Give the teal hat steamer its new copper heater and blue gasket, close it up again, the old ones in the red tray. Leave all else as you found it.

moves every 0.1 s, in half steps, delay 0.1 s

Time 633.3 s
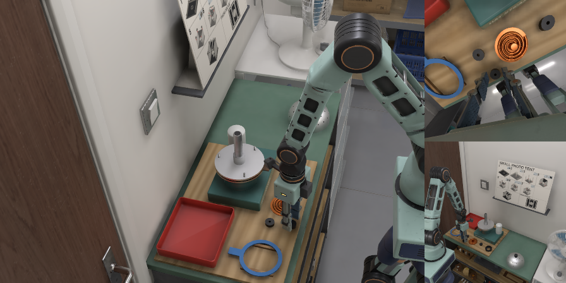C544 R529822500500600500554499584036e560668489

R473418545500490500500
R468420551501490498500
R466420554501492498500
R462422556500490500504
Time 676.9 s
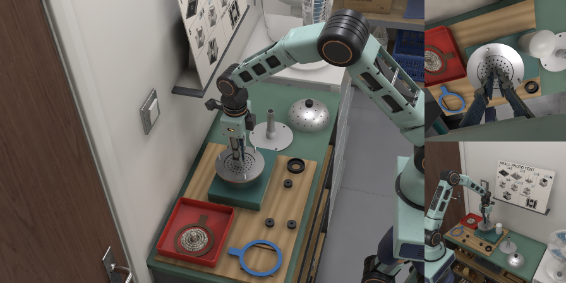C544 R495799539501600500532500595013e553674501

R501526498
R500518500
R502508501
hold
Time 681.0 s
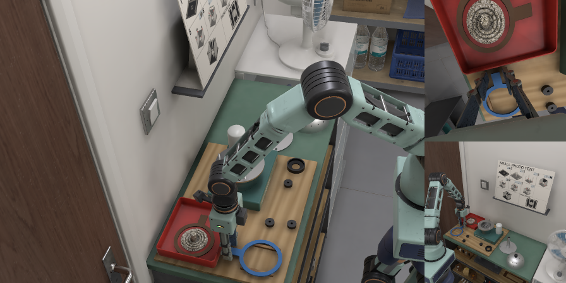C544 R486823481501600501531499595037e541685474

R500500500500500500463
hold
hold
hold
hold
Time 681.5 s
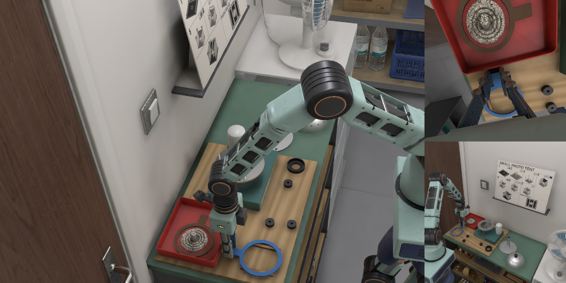C544 R486824481501600501531499595021e541685474

hold
hold
hold
R504480505500518500500
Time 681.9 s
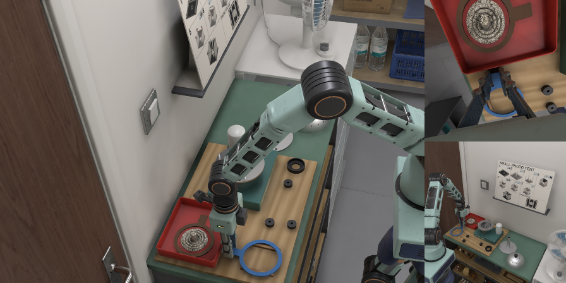C544 R486824481501600501531499595021e541685474

R507462513500540500500
R517448531500568500500
R526442548498592499500
R532438557498606499500
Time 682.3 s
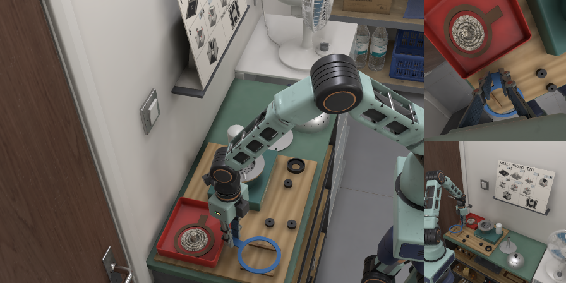C544 R489815486500600501565499576021e546681473

R536442561501610498500e538468484
R537444564501610498500e533474483
R537446564501610498500
R537450566501610498500
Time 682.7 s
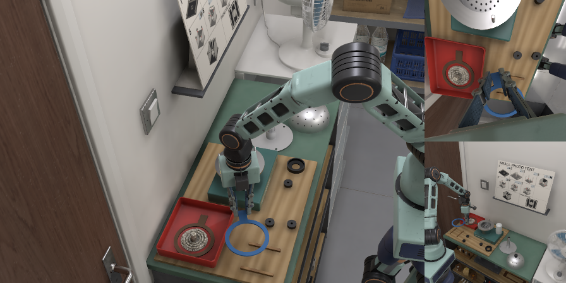C544 R496801499500600500600500503021e554673471

R538452569501610498500
R540454569498612499500
R541456572500612500500
R542464573501610498500
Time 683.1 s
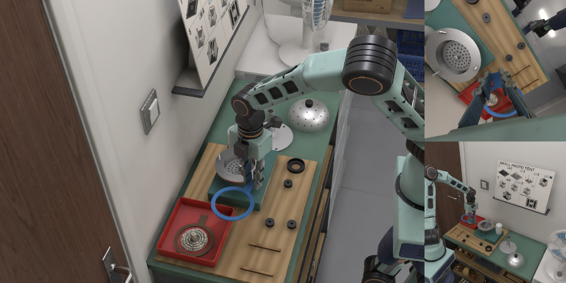C544 R505791514500600500568500427021e560669470

R540472573501610498500
R537490566501600498500e479516494
R532510557501588498500e469524494
R520522536500564500500e468524496
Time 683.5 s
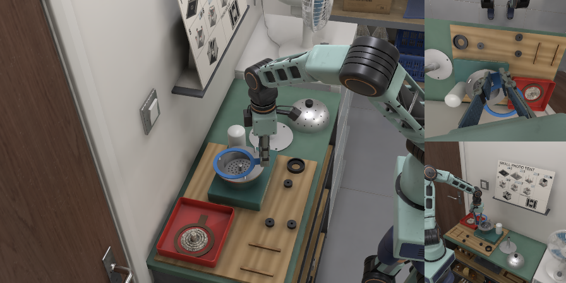C544 R514786529501600500496500400021e560669470

R509524515500542500500e474520495
R502516504501520498500e486512495
hold
R500500500500500500500
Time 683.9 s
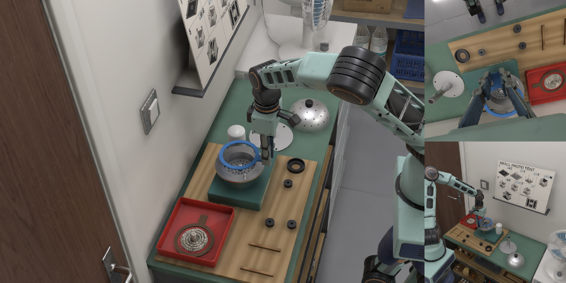C544 R516791533501600500469501405021e554673469

hold
R500502500
R500512500
R500522500
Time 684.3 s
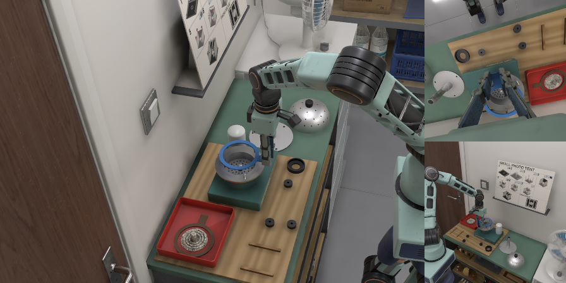C544 R516791533501600500469500405021e554673469

R500530500
R498530499
R500526500
R500520500
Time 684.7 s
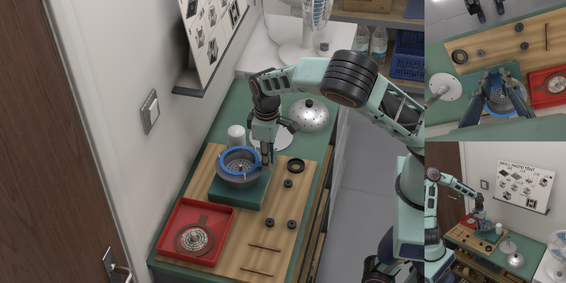C544 R516797533501600500469500405021e551676470

R500510500
hold
hold
R500500500500500500517
hold
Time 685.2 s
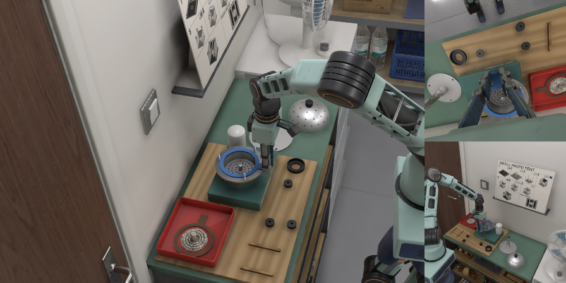C544 R516799533501600500469500405021e550677471

hold
hold
R503498500500498500500
R506486502500490500500
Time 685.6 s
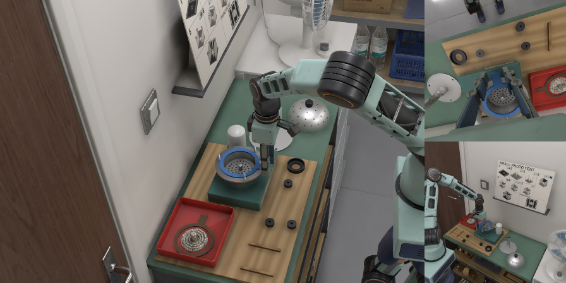C544 R516799533501600500469500405038e550677471

R512474507500474500500
R521470529500442500500
R525474552500414500504
R521480571500396500500
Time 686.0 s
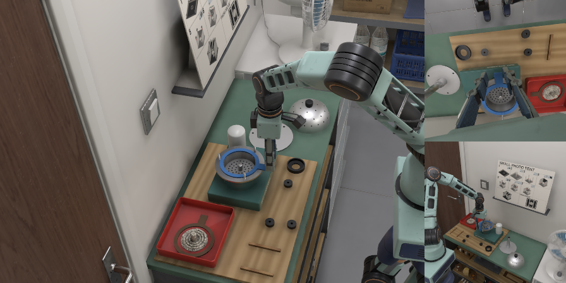C544 R518795535501600500492500400038e554673474

R513486578500388500505
R508492582500386500500
R505494582500388500500
R505496582500386500500
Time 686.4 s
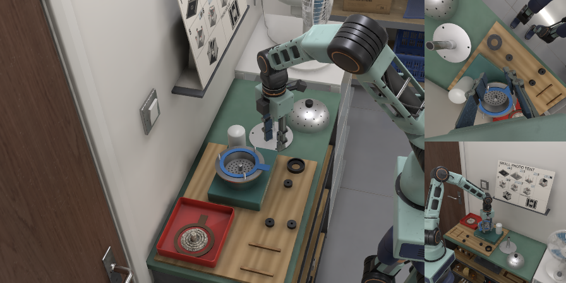C544 R522791552501600500568499427043e557669490

R502498582500386500503
R501500581502386501500
R499502583502386501500
R499506583500388500500e500524568
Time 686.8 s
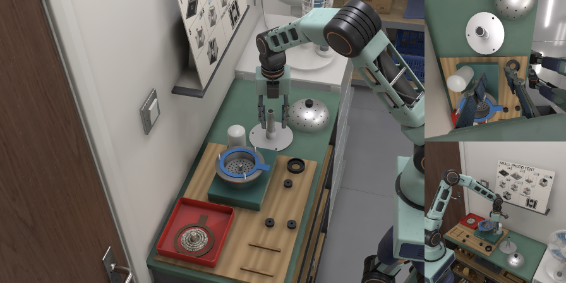C544 R522791570501600500600499504046e558671507

R498510582500388500503e502528570
R497514573500396503500e506526565
R498516562500408503500
R497518543502432501500
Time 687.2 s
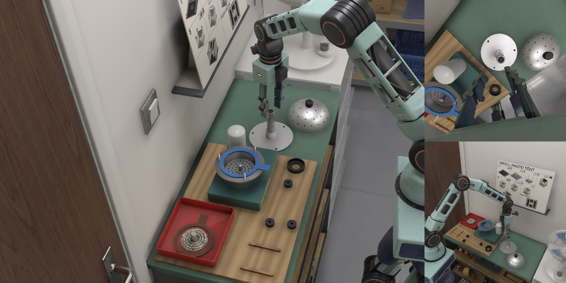C544 R522793587501600499564500576049e559677522

R499516524502456501500
R498510509502476501500
hold
hold
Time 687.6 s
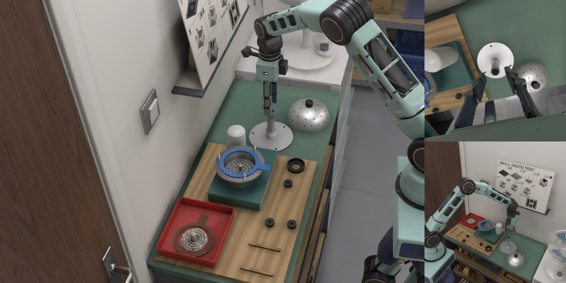C544 R522796594501600499532500595049e560681529

hold
R502524501
R502548501
R500568500
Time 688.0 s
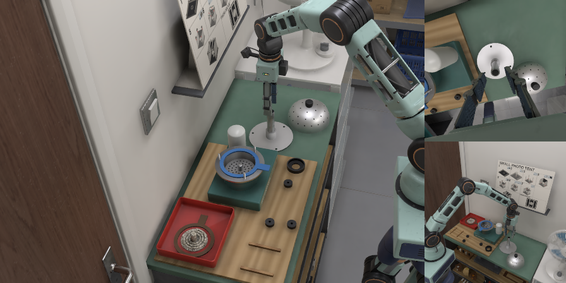C544 R522798594500600500531500595049e559681529

R500576500
R500574500
R500566500
R500556500
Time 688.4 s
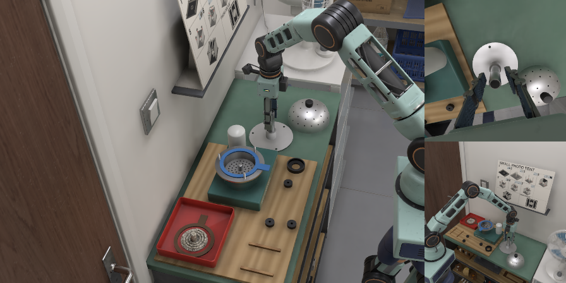C544 R522814594501600499531500595049e556689534

R500544500
R500532500
R500522500
R500510500
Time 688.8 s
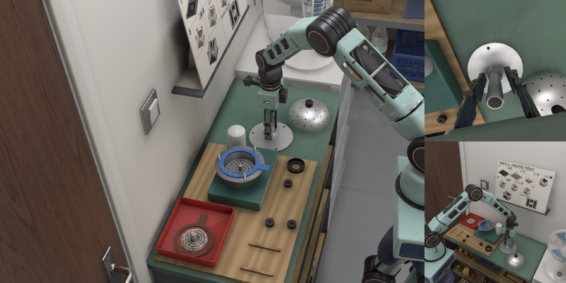C544 R522824593501600500531500595049e553694537

hold
hold
R500500500500500500460
R500500500500500500460
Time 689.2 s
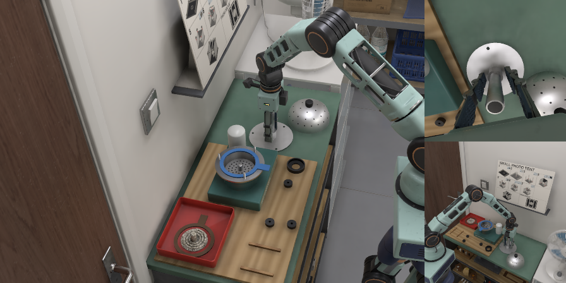C544 R522826593500600500531500595049e553695538

R500500500500500500460
R500500500500500500462
hold
hold
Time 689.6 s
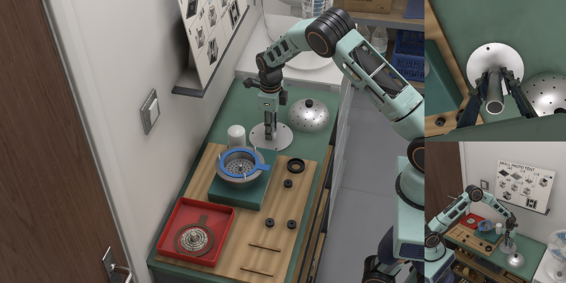C544 R522826593500600500531500595033e553695538

hold
hold
R500476500
R498450499
R497420498
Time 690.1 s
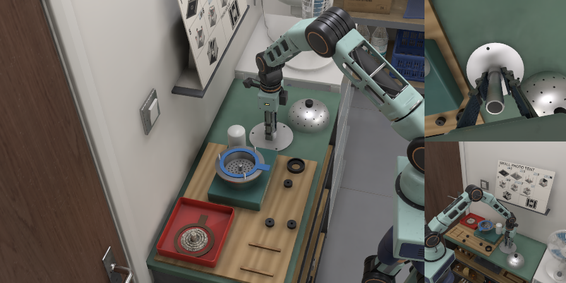C544 R522824593501600500531500595033e554694537

R497402490
R494396485
R490398477
R485402471
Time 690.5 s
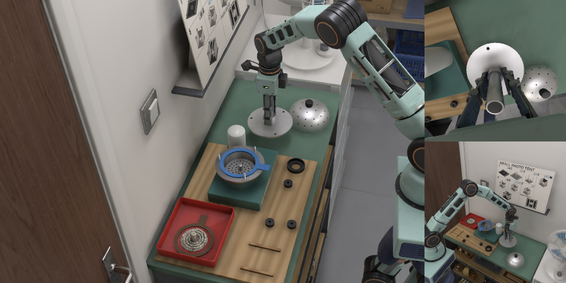C544 R521805592500600500532500595033e558683530

R481406463
R478410453
R473418444
R467430434
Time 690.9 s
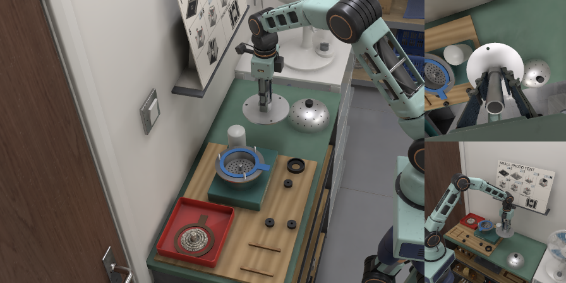C544 R517784584500600500532500595033e563673520

R465442428
R462456418e503480450
R459470413e499486452
R455488410e499490459
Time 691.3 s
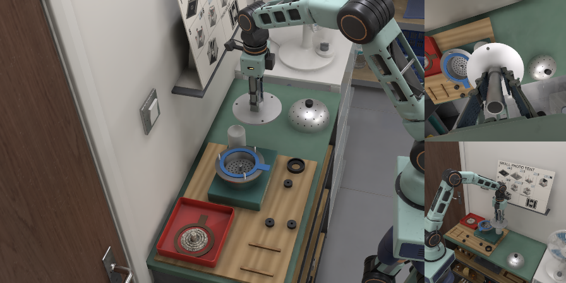C544 R510772568501600500532500595033e566667509

R457506411e496496466
R459526416e486502472
R463544421e479508479
R472558441
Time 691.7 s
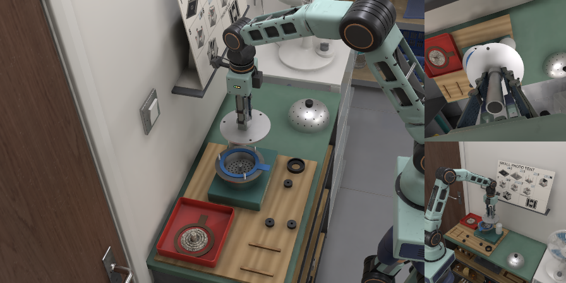C544 R500773549501600501532499595033e564666501

R484560462
R492550481
R498532493
R501514498
